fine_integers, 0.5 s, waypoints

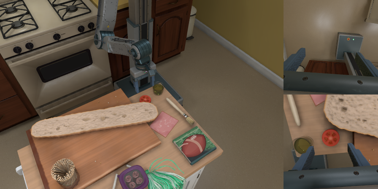R 520 -359 103, 10 1 -99, -2 -100 -1, 73. L 451 378 465, 0 0 -100, 0 -100 0, 110. Camera 1135 -747 899, -55 33 -76, 53 85 -1
52016,-35945,10259,-31271,356,-1629,7300,45068,37833,46471,-31411,-5,27,11000

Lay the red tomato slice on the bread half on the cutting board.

52344,-35839,5988,-30439,7506,-272,7300,45072,37819,46473,-31411,-6,12,11000
